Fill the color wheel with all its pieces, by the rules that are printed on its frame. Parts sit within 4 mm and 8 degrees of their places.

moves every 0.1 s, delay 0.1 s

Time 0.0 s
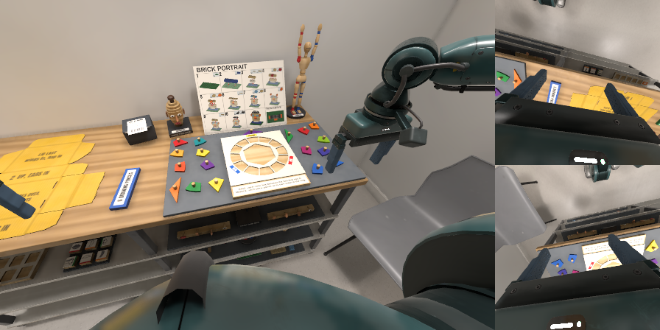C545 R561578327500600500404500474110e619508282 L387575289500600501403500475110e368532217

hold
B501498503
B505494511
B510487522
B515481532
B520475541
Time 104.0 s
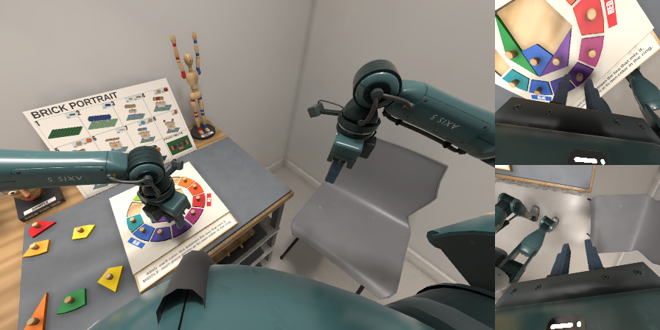C545 R551585326500600500549500587028e617551296 L452618312500600500590500457028e392536276

L460499467500502500500
L452500460
L447500456499502500500e462498436
L446500455499502500500e468499429
L446500456500503500500
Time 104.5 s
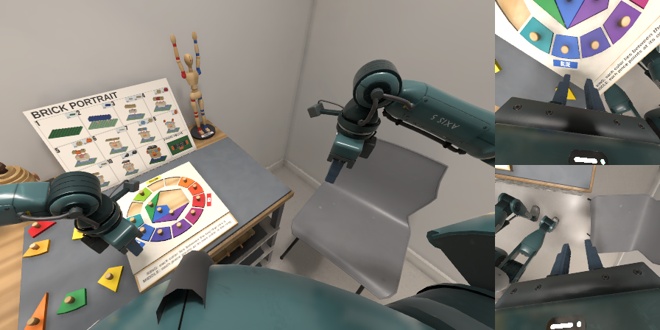C545 R552585326500600500549500587028e617551296 L428617292500600500589501454028e375535252

L447500456
L447500455499502500500
L447500456499502500500
L452502461499502500500
L460503468
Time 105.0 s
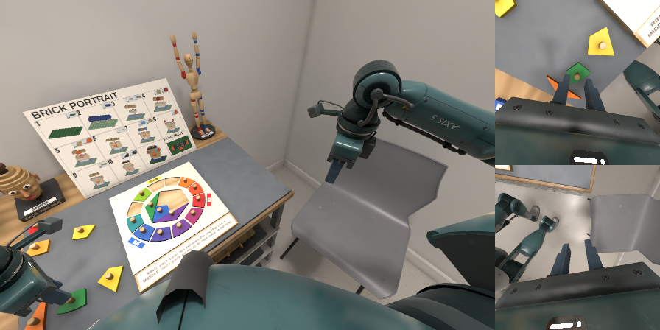C545 R552585326500600500549500587028e617551296 L403617270500600500587500451028e369540207

L472504478499501500500
L485504488
L494503496
L497502499
hold
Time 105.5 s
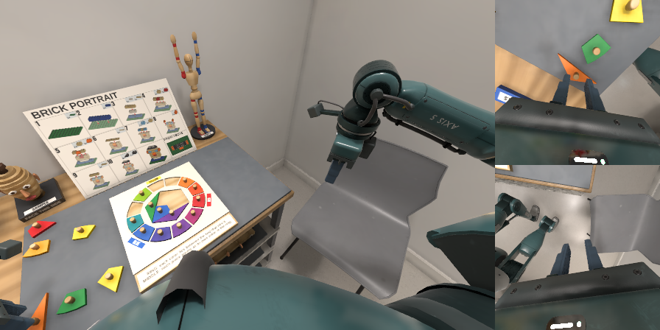C545 R552585326500600500549500587028e617551296 L391619260500600500586499449028e374543189

L500501500
hold
hold
L500505500
L500511501
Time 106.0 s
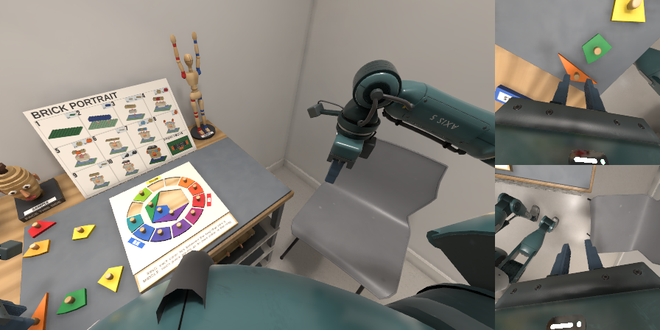C545 R551585326500600500549500587028e617551296 L390619260500600500586500449028e374543190

L499515501
L499515501501500500489
L500511501
L500507500500500500500
L500503500
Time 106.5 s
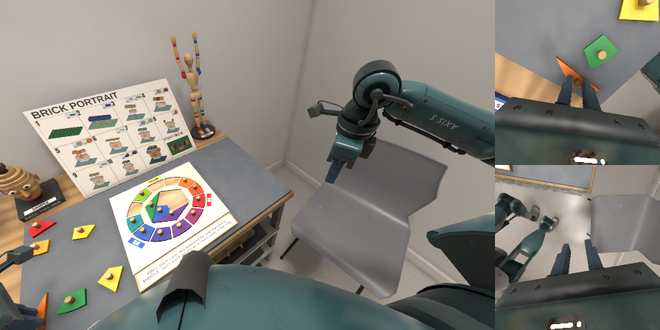C545 R551585326500600500549500587028e617551296 L390626260500600500586500450017e373543192

hold
hold
L500500500500500500483
hold
hold
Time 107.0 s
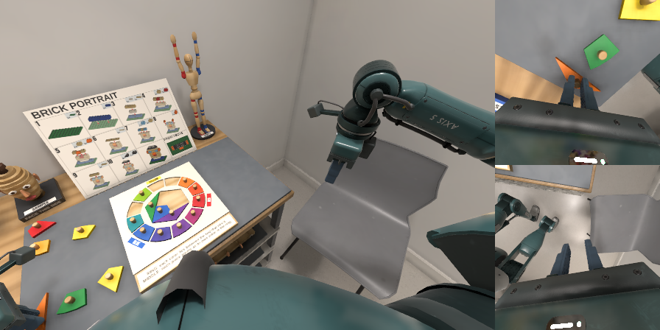C545 R551585326500600500549500587028e617551296 L390626260500600500586500449012e373542193

hold
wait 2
L502493503500503500500
L505486508500507500500
L512478519500517500500
L520473531500528500500
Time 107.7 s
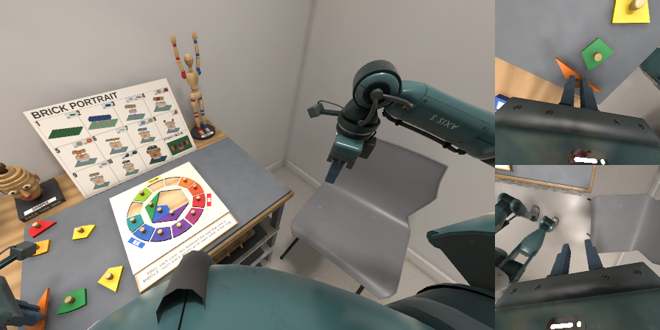C545 R551585326500600500549500587028e617551296 L392622263500600500582500443011e372542194

L528475543500538500500
L533481551500545500500
L535490554500549499500
L535497555500550499500
L535500555501550499500e513489572
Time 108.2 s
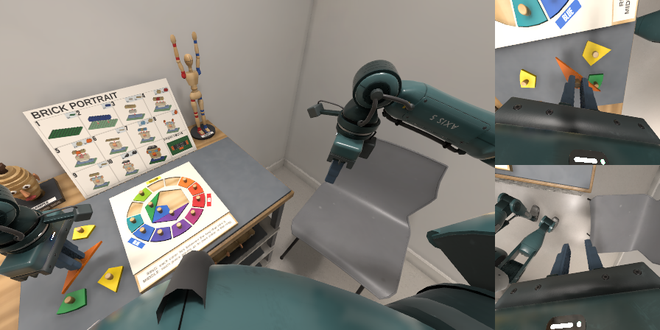C545 R551585326500600500549500587028e617551296 L407613287500600499520499402011e368538223

L536500555501550499500
L536499555501550500500
L536500555500550500500
L536500556500550500500
L536501555501550499500
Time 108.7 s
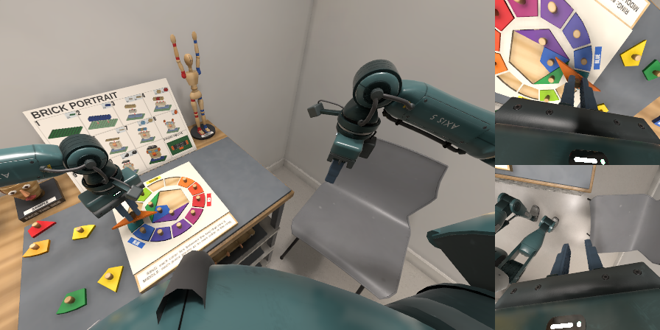C545 R551585326500600500549500587028e617551296 L426612317500600499434499425011e378534259

L533502551501546499500
L529504545501541500500
L521508533501531500500
L512512520501519500500
L504512509501509500500
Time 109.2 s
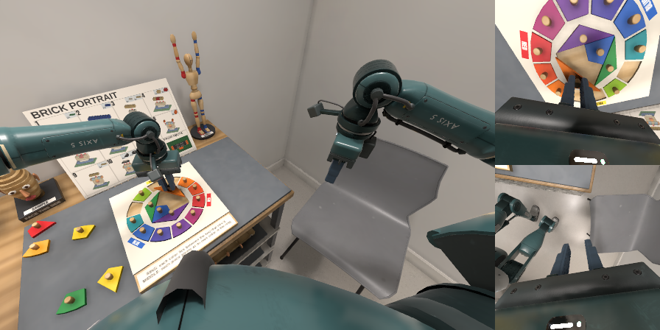C545 R551585326500600500549500587028e617551296 L441615340500600500401500486011e397539281

L501511503e506503505
L500508501
L499504500500500500500
hold
L499501500
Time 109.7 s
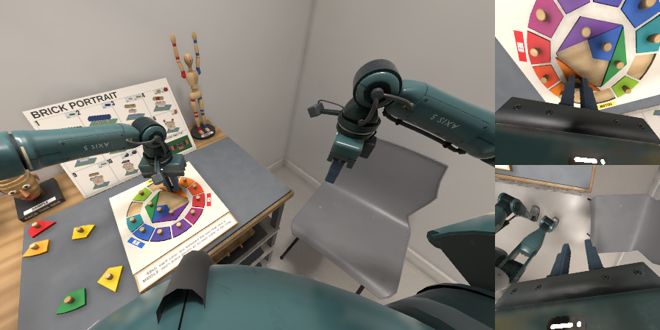C545 R551585326500600500549500587028e617551296 L442619341500600501400500491011e400540283

hold
hold
L500501498
L500502496
L500505497
L500506499
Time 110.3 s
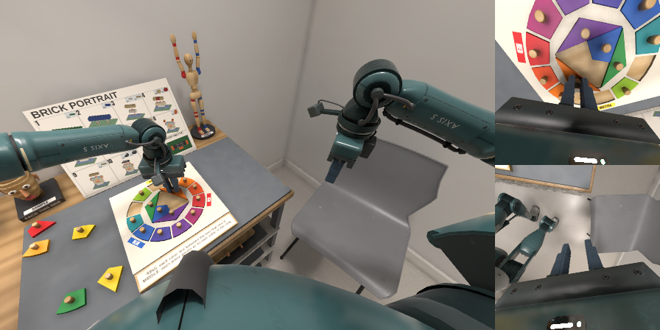C545 R551585326500600500549500587028e617551296 L442619341500600501400500491011e399541282

L500506500
L500505501
L500504502
L501503503
hold
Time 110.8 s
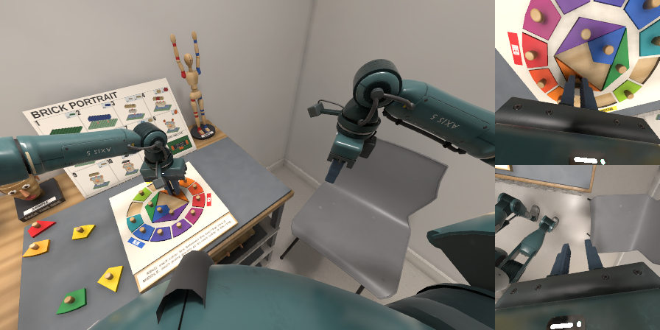C545 R551585326500600500549500587028e617551296 L442622341500600501400500491011e400542283

hold
hold
L500500500
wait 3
L500500500500500500510
L500500500500500500507
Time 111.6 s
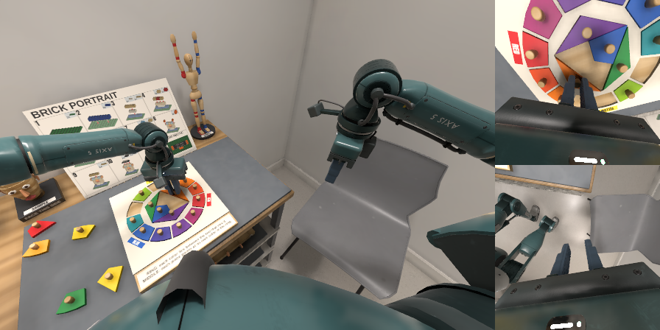C545 R551585326500600500549500587028e617551296 L442622341500600501400500491012e400542283

hold
hold
L500498500500500500510
L500494501
L499489500
L496487498501499500500
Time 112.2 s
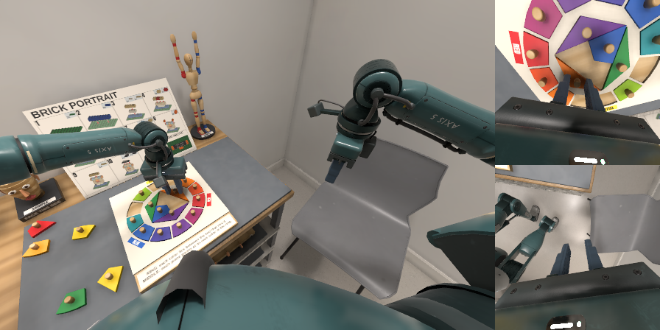C545 R551585326500600500549500587028e617551296 L442621341500600501400500491028e400542283

L488488494501496500500
L475493487500492500500
L461498480499489500500
L448500473499485500500
L440500469500483500500
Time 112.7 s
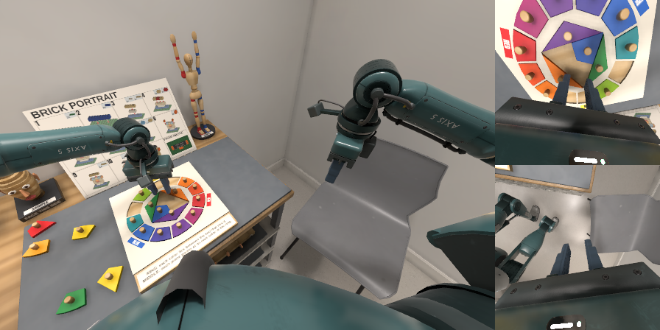C545 R551585326500600500549500587028e617551296 L432617336500600501402500481028e392539276

L437500467500482500500
L438501467499482500500e470496453
L438501467499482500500e475497454
L442500469499484500500e480498456
L450501473499486500500
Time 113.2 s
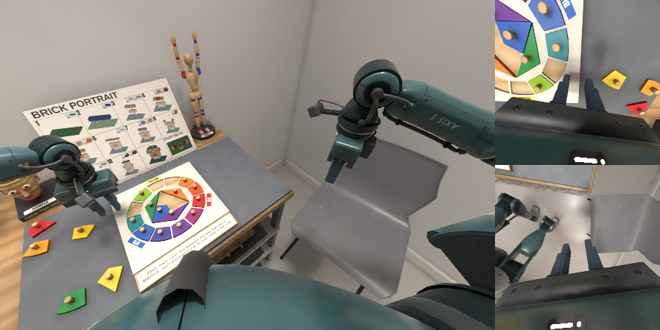C545 R551585326500600500549500587028e617551296 L399617319500600501413500450028e374537252

L462503480500489500500
L477505488500493500500
L489505495
L496503499499499501500
hold
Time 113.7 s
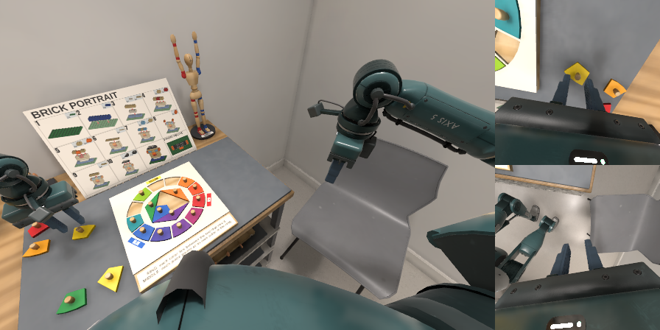C545 R552585326500600500549500587028e617551296 L382618309501600501423501436028e370538239

hold
L500506500
L499512500
L499516499
L500515500500500500489
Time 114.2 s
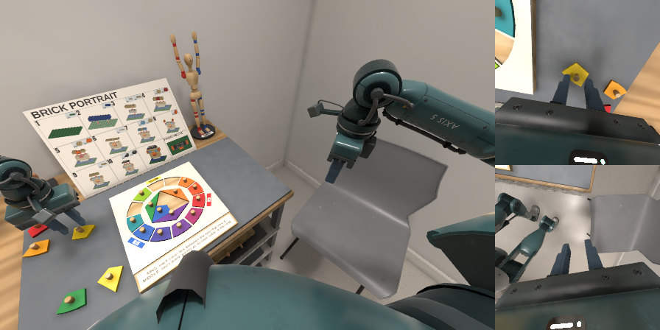C545 R551585326500600500549500587028e617551296 L382621309500600500423500436028e370539240

L500511500
L500507501
hold
hold
hold
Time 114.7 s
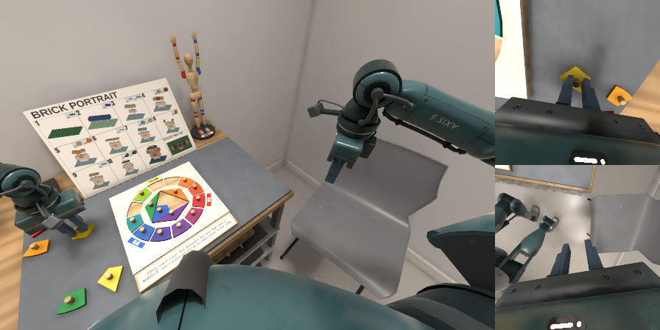C545 R551585326500600500549500587028e617551296 L382626309500600500423500436017e371541241

L500500500500500500483
hold
hold
hold
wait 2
L502493502500499500500
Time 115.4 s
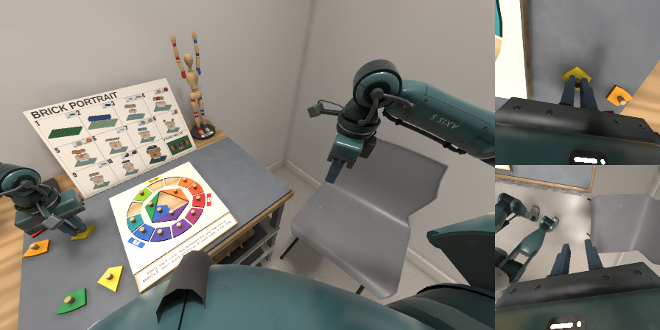C545 R551585326500600500549500587028e617551296 L382626309500600500423500436011e371541241

L507486507500498500500
L517477517501494500500
L528472527500491500500
L539471539500487500500e516487538
L545476546501485501500
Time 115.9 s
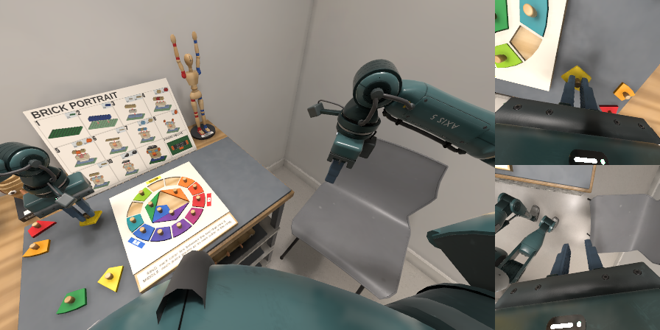C545 R552585326500600500549500587028e617551296 L390616318500600500430500429011e372538246

L548485549503484502500
L549494550504483503500
L546502547505484503500
L540507542506486503500
L529512530506490503500
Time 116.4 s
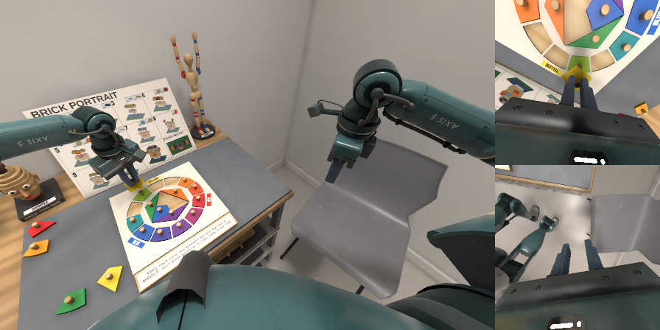C545 R551585326500600500549500587028e617551296 L415611343495600505454502411011e387536272

L517515519505494502500
L507516509504497502500
L502514504503499502500
L500509500
L499504499
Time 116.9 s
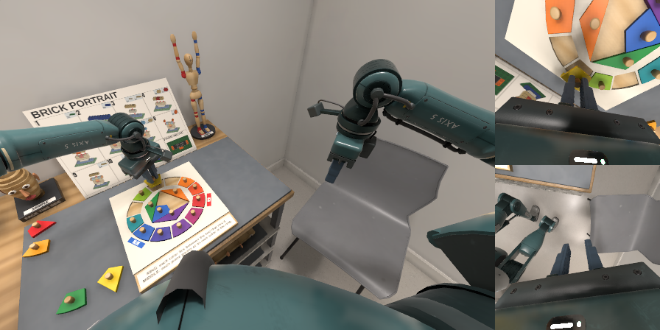C545 R551585326500600500549500587028e617551296 L421618351491599511461507408011e396540280

L499501500
hold
L500500500
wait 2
L501503500
L502506500501500500500
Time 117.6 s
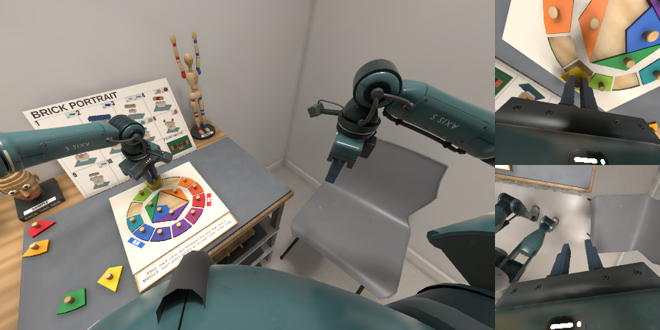C545 R551585326500600500549500587028e617551296 L421619351491599511461507408011e396541280

L502506500
L502504499
L503503497500500499500e500496500
L504502495499500498500e500498501
L502501497496500497500
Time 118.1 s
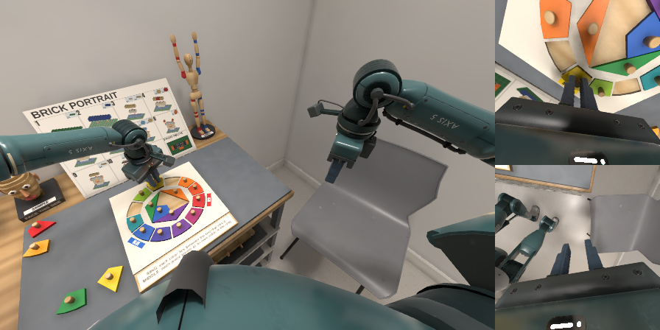C545 R551585326500600500549500587028e617551296 L423622350491599512461508408011e396541280

L501502499493500495500
L500503500491500494500
L500503501492500494500
hold
L500501500499501499500
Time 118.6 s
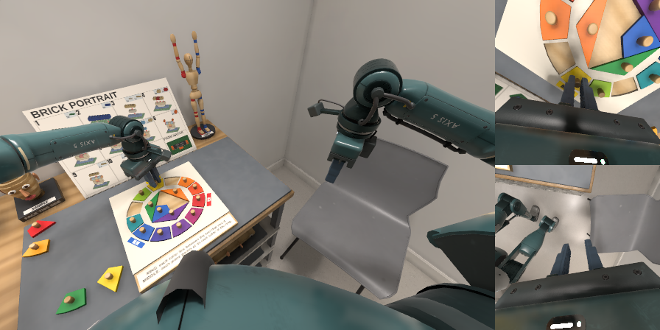C545 R552585326500600500549500587028e617551296 L423622350500600501461501408011e399544282

hold
hold
L500501500500500500510
L500501500500500500507
L500500500
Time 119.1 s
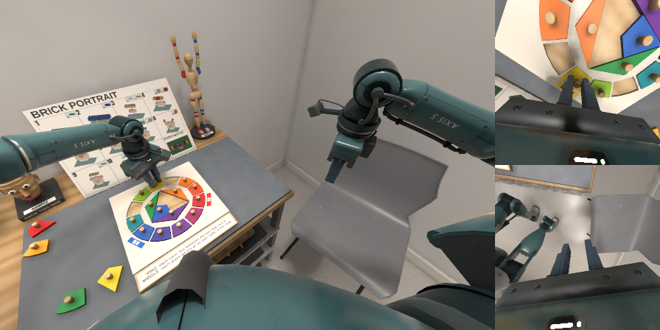C545 R551585326500600500549500587028e617551296 L423623350501600500461500408016e399544282

hold
L500498500500500500510
L500494500
L499489500
L497486499
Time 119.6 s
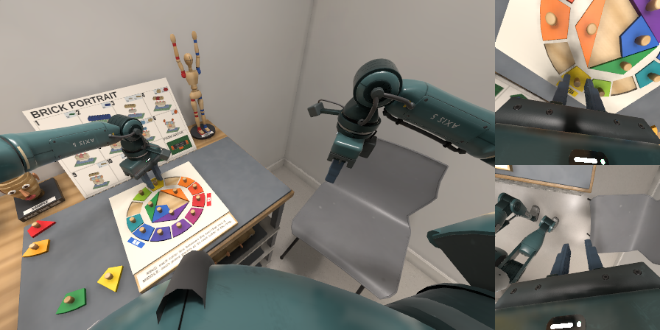C545 R551585326500600500549500587028e617551296 L423621350501600500461500408028e399544282

L491486496500501500500
L478492489500503500500
L464497482500505500500
L451500476500506500500
L442500472500507500500
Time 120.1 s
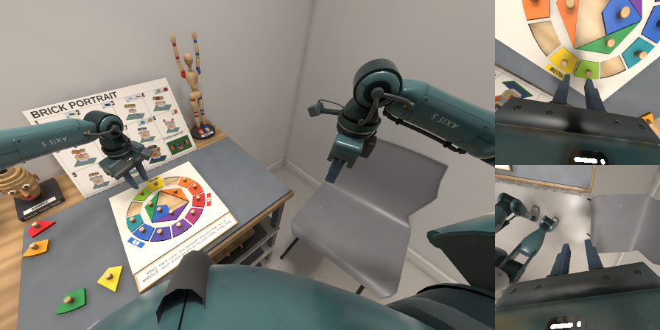C545 R551585326500600500549500587028e617551296 L414617345501600500457500410028e392540276

L437500469500508500500
L436500468500509500500e473497464
L437500468499509500500e478496465
L437500469499508500500
L437500469500508500500
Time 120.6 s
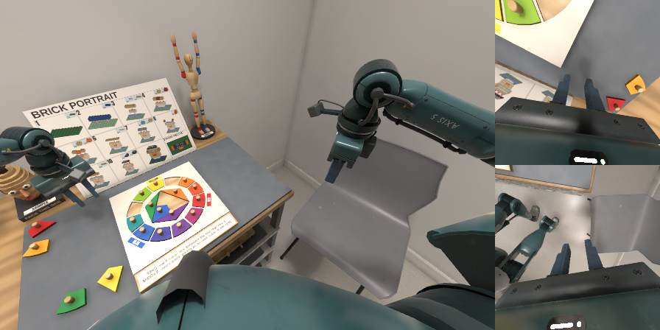C545 R551585326500600500549500587028e617551296 L378617327501600500443500418028e377539257

L439501470500508500500
L447502473500507500500
L457503479500506501500
L472503487500504501500
L486504493
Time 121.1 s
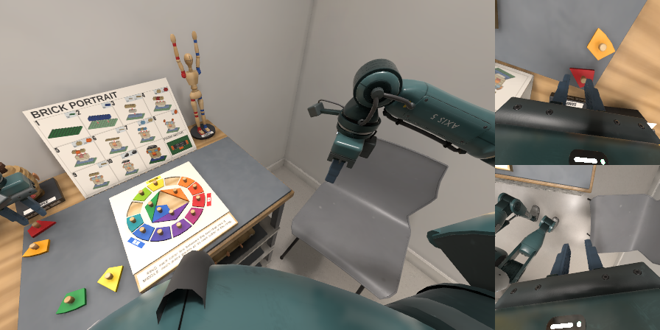C545 R552585326500600500549500587028e617551296 L351617313500600500433501426028e372541244

L495504497
hold
hold
hold
L500506500
L499511500
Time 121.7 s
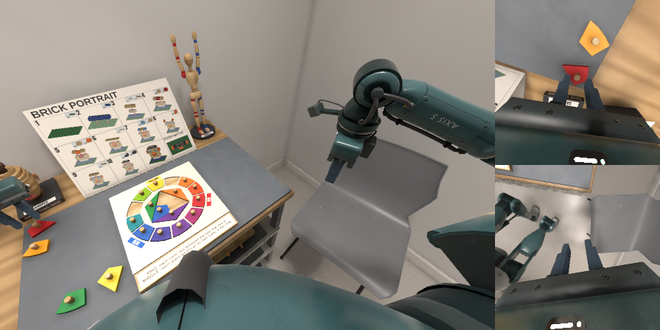C545 R551585326500600500549500587028e617551296 L349619312500600500433500426028e371542243

L498515499
L499514500500501500489
L500511500
L500507500500500500500
hold
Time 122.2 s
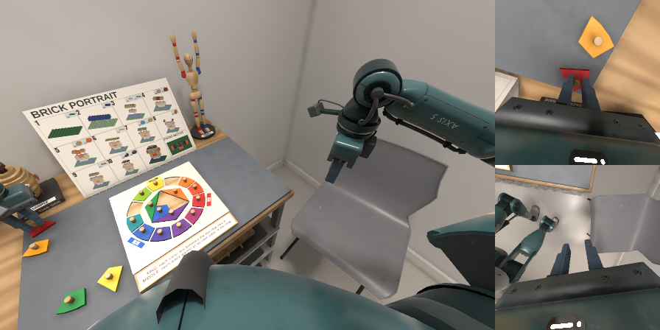C545 R551585326500600500549500587028e617551296 L348625312500600500432500427017e372544245

hold
L500500500500500500483
hold
hold
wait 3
L504494501
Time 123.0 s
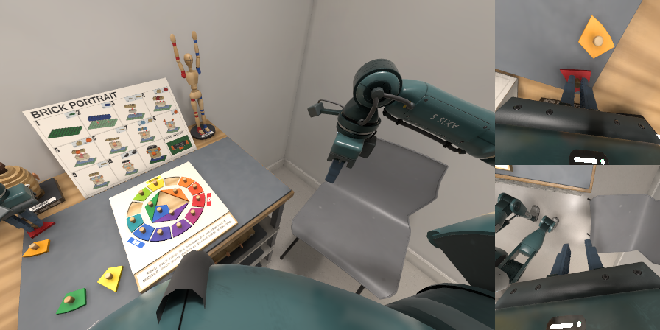C545 R551585326500600500549500587028e617551296 L348626312500600500432500426011e372545245

L510486502500501500500
L523477505500502500500
L537472507500503500500e497484494
L552473510500505500500e498485499
L562478512499506500500e503486506
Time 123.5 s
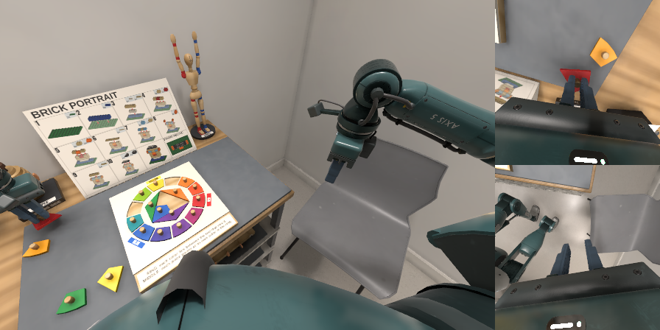C545 R552585326500600500549500587028e617551296 L357617314500600500430500428011e371540243

L566488513499506500500
L567495513499506501500
L567499513500506502500
L567500513500507502500
L566501513499507502500
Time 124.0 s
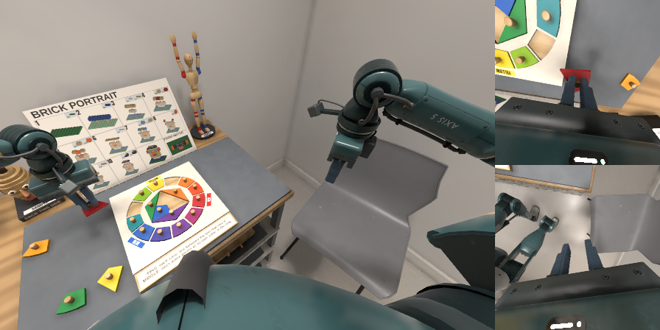C545 R552585326500600500549500587028e617551296 L391611321497600500423498436011e374536251

L566500513499506503500e524496539
L566500513499506504500e530495542
L565500513499506504500
L561502512499506503500
L554504511499505503500
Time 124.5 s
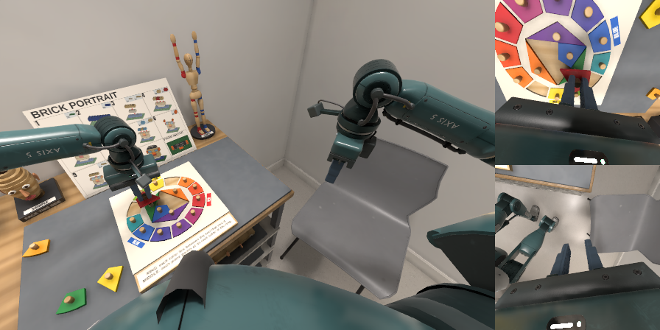C545 R551585326500600500549500587028e617551296 L430611329490600498416491447011e388535272

L539508508499504503500
L524511505
L511512502500501501500
L503511501
L500508500
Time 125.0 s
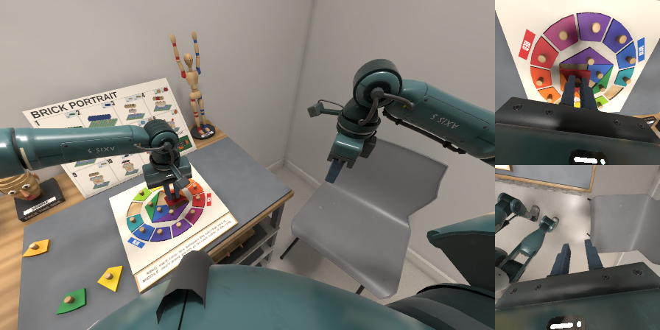C545 R551585326500600500549500587028e617551296 L445616332486599497414487451011e401538284

L500504500
L500502500500500501500
hold
hold
hold
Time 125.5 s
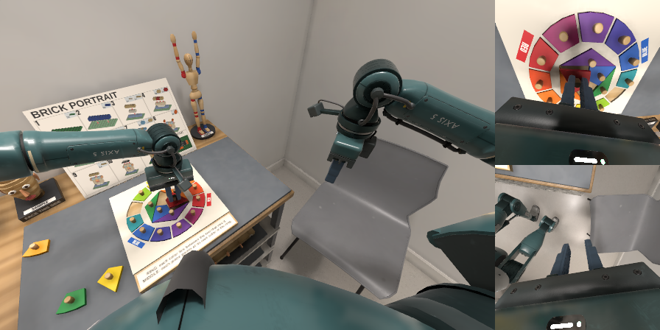C545 R551585326500600500549500587028e617551296 L445618332485599497414486451011e402539284

L500503499
L500506499
L500506499
L501504500
L502502500501500499500
L503501500501500498500
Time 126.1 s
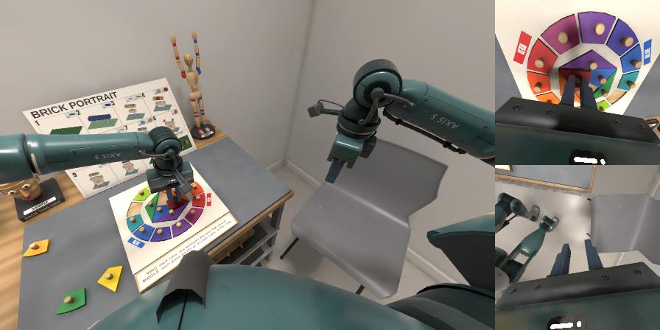C545 R552585326500600500549500587028e617551296 L445620332485599497414486451011e402540284

L502502500501500495500
L500504500501500492500
L499506500501500490500
L499505500501501491500
L500503500501501494500
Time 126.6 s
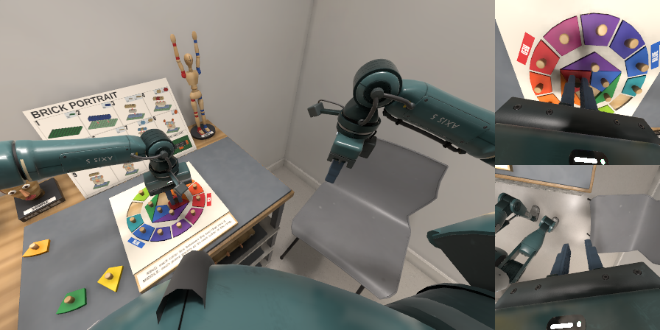C545 R551585326500600500549500587028e617551296 L446622332494600499413494451011e398542281

hold
L500501500500500500500
hold
L500501500500500500510
L500501500500500500507
hold
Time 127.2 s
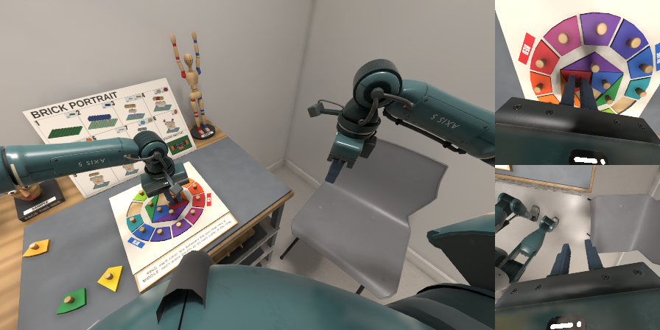C545 R552585326500600500549500587028e617551296 L445622332501600500413501451015e396543280

L500500500
L500499500500500500510
L500494500
L500487499
L498483496500499500500
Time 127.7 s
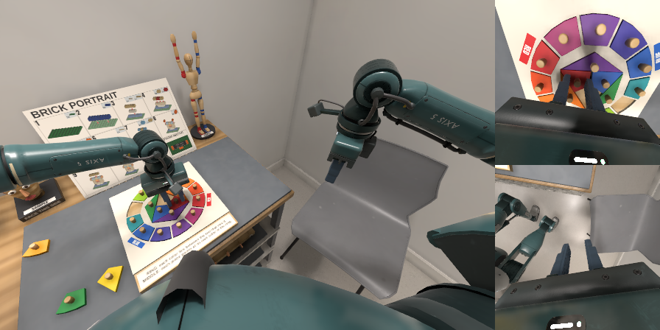C545 R551585326500600500549500587028e617551296 L445621332501600500413501452028e396543280

L495483491
L488488477500498500500e481489484
L480494462500497500500e472490472
L471499447500495500500e464494460
L466500437499494500500e461495448
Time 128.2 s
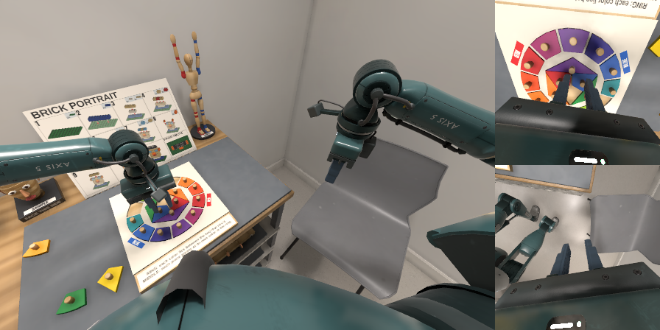C545 R551585326500600500549500587028e617551296 L439615320501600501414501448028e388538272

L465500432499494500500
L466501433499494501500
L470503441499495501500
L475506452499496500500
L484507470499497500500
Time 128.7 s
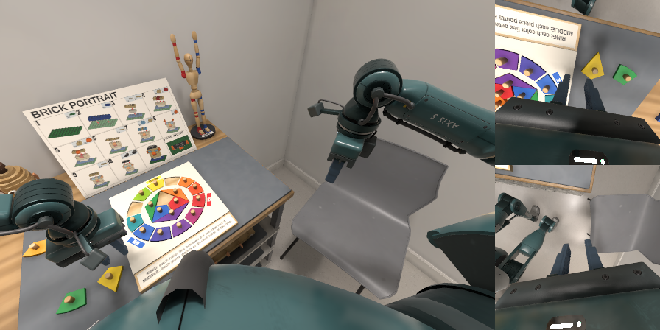C545 R552585326500600500549500587028e617551296 L423616287500600500420501440028e371538241

L492507484
L497506494
hold
hold
hold
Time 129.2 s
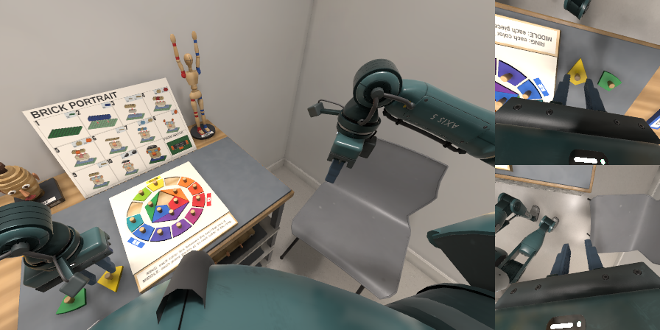C545 R552585326500600500549500587028e617551296 L419618280500600500421500438028e368539230

L499506500
L498512499
L498516498
L499515499500500500489
L500512500
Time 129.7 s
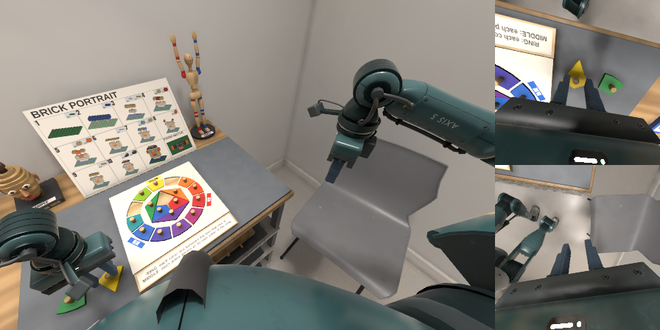C545 R551585326500600500549500587028e617551296 L419623280500600500421500438028e368541231

L500507500
L500503500
hold
hold
L500500499500500500483
hold
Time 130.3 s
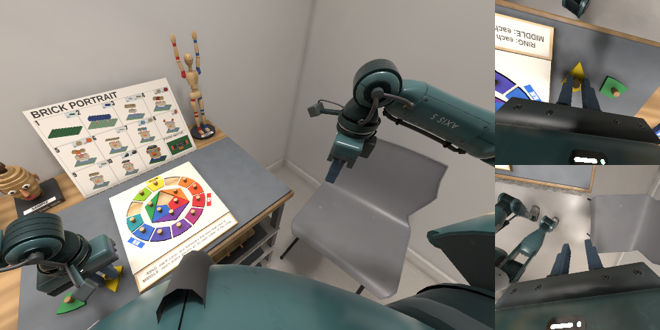C545 R551585326500600500549500587028e617551296 L419626280500600500421500438017e369542232

hold
hold
hold
hold
L500494502500498500500
L501486505500493500500
